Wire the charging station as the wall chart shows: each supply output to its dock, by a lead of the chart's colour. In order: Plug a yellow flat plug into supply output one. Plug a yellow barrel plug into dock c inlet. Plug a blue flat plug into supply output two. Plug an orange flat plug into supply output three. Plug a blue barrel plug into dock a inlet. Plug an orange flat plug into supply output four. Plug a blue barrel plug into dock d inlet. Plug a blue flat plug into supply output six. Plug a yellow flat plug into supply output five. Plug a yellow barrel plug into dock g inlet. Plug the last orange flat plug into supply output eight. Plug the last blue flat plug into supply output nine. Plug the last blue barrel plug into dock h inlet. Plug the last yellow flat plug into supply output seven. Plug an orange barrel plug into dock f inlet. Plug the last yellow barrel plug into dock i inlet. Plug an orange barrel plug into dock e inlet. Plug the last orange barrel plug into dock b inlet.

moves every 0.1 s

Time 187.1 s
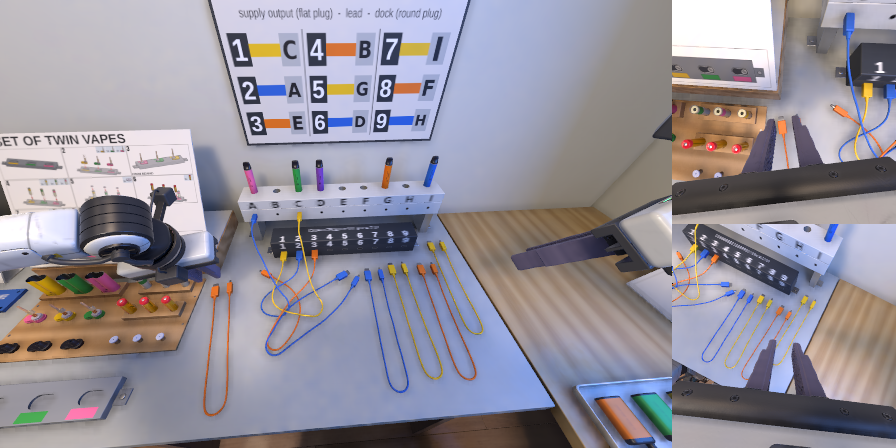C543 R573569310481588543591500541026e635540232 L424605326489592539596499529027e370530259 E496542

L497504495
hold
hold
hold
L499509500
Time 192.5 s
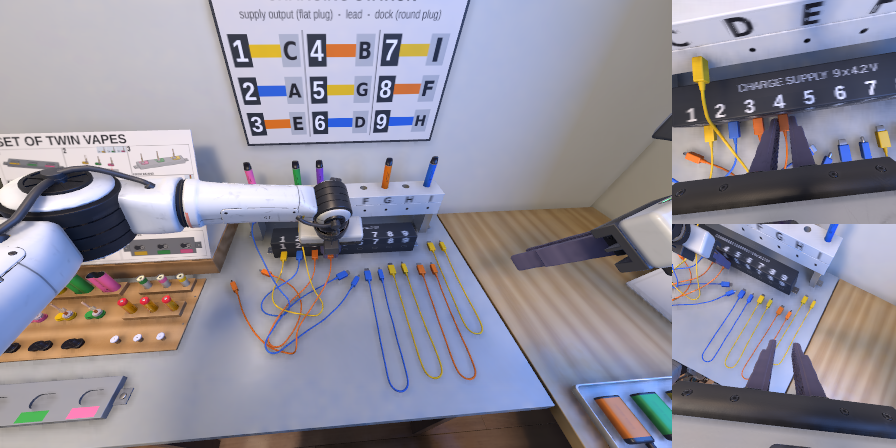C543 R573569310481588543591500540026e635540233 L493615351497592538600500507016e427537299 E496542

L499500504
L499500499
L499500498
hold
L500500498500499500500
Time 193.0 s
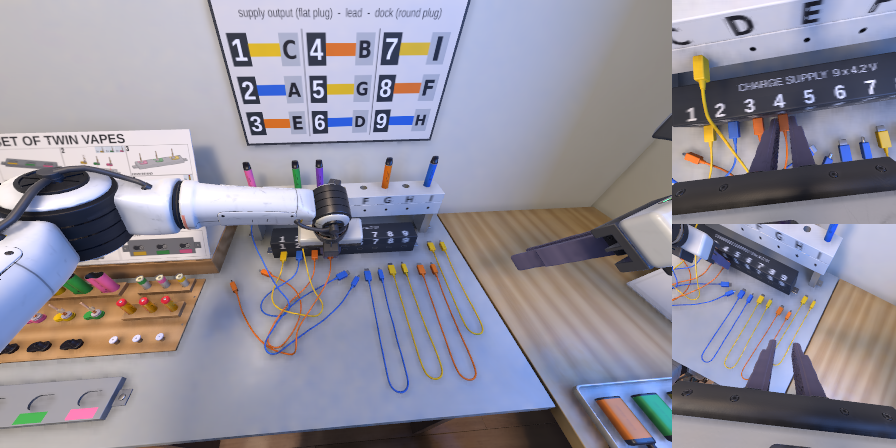C543 R573569310481588543591500540026e635540232 L493615351497591541600500507016e426537298 E496542

hold
hold
hold
hold
L499500498499500500510
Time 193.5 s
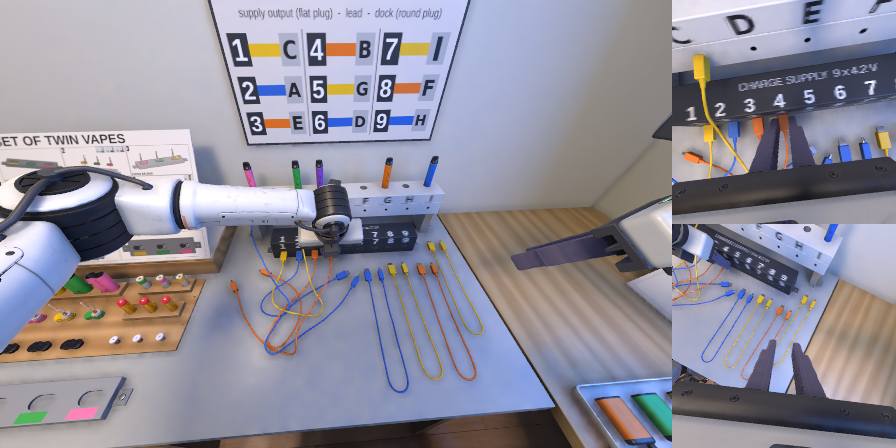C543 R573569310481588543591500540026e635540232 L493615351497591541600500507016e426537298 E496542

hold
hold
hold
hold
hold
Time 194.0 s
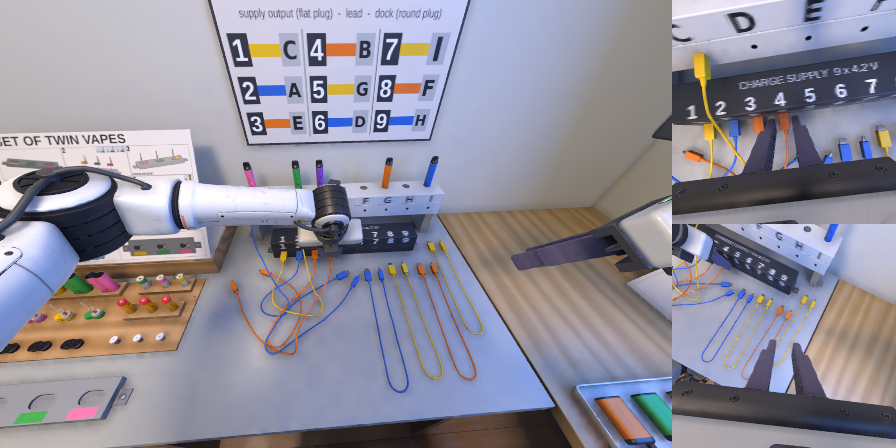C543 R573569310481588543591500541026e635540232 L493615350497592540600500508026e425537298 E496542

L500497500
L501492498
L501485494500501500500
L503478491499503500500
L509477486498509500496
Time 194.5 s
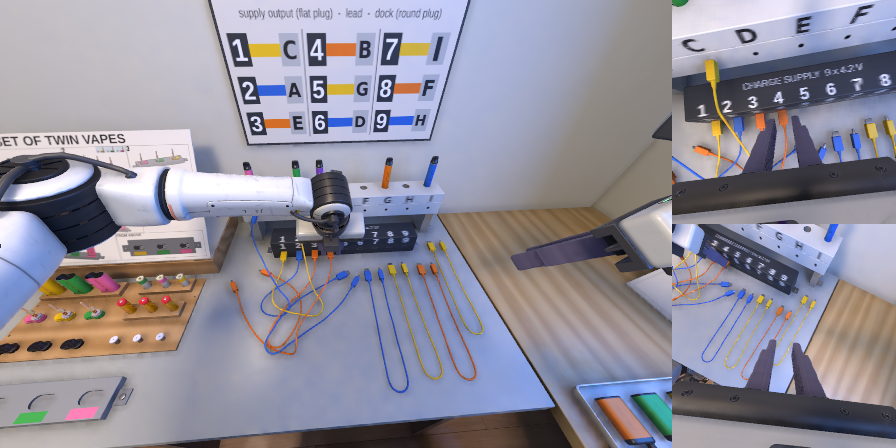C543 R573569310481588543591500541026e635540232 L494607347499592540600500503026e424533298 E496542

L517484478495520501500
L525493473492529501500
L529501471491533502500
L527506474493528502500
L518506483496518501500
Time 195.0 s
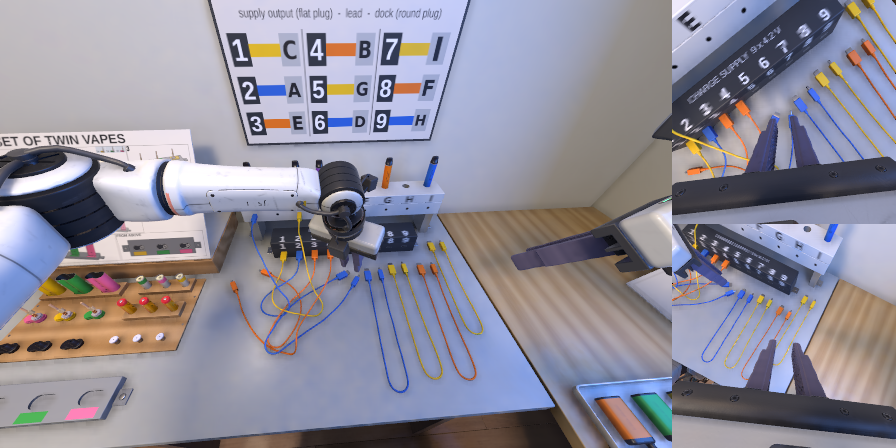C543 R573569310481588543591500540026e635540232 L507606333513596524589500454022e426532298 E496542

L509504491497509501500
L504502496
L501501499500501500500
hold
hold
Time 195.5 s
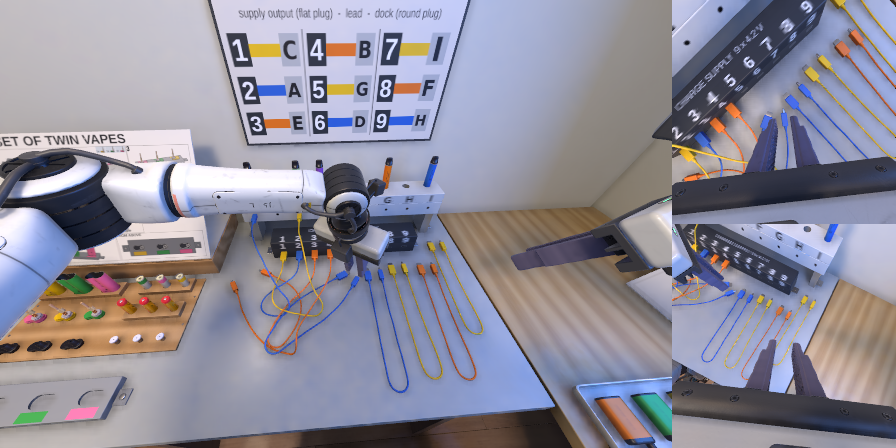C543 R573569310481588543591500541026e635540232 L509607332513597522586500449022e427532299 E496542

L500510501
L500520501
L500525501
L500524501
L500520500
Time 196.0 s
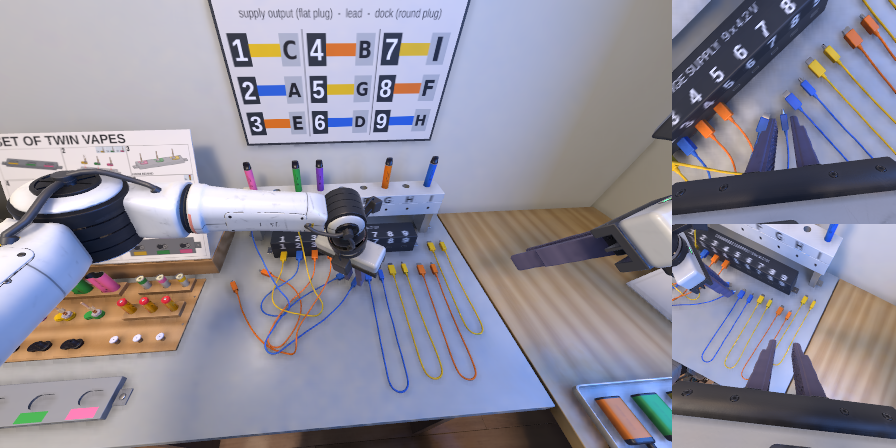C543 R573569310481588543591500540026e635540232 L509618332513597522586500450022e428538299 E496542

L499513500
L499507500
hold
hold
L500499500500499500478
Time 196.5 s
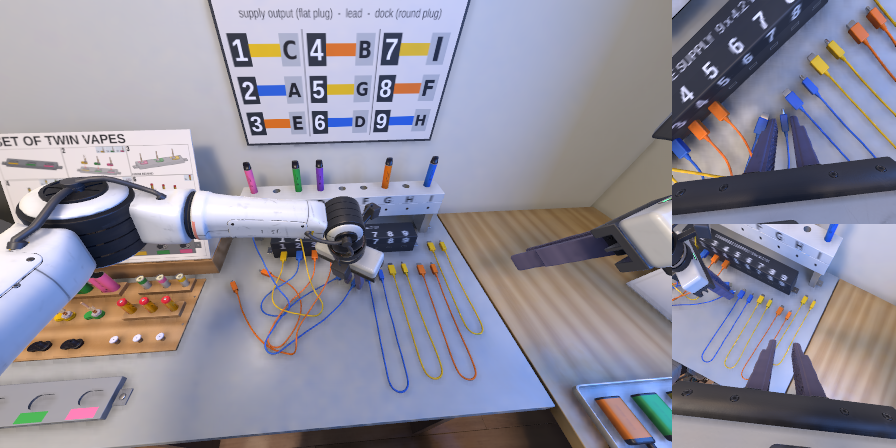C543 R573569310481588543591500541026e635540232 L509621332513597522587500450022e428540299 E496542

L500500500
hold
hold
hold
hold
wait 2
